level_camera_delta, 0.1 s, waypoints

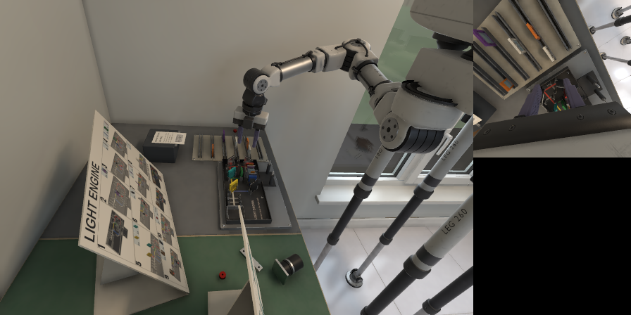R 86 484 742, 0 100 0, 96 0 -29, 44. Base. Camera 1389, 6 60 80, 100 -10 0

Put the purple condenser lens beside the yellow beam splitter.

R465500559501409500501 B500500500
